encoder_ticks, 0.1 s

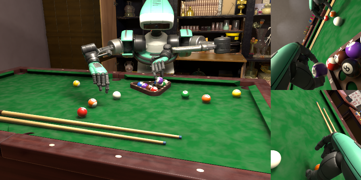R joints 105 48 -62 70 88 -62 -19, 764 -268 76, 9 5 -99, 82 57 10, 36, tips 15 12 124, 16 82 126, 7 44 74, -9 41 66, -21 39 60. L joints 121 41 -96 134 25 -73 61, 567 5 81, 53 9 -84, -70 61 -38, 22, tips 16 -20 124, 16 -70 125, 7 -45 63, -11 -42 56, -22 -42 51. Torso joints 21. Base. Camera 1824 -43 396, -95 -6 -29, -6 100 -2
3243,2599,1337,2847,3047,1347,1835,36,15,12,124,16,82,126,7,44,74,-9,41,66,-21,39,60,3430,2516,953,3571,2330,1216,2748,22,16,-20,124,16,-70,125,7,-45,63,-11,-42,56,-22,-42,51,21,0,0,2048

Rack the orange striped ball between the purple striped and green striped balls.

3244,2582,1333,2778,3002,1385,1879,36,15,11,124,16,82,126,7,44,75,-10,41,66,-21,39,60,3429,2505,948,3581,2325,1219,2751,7,17,-35,121,17,-56,122,7,-45,63,-11,-43,56,-21,-41,52,22,0,0,2048
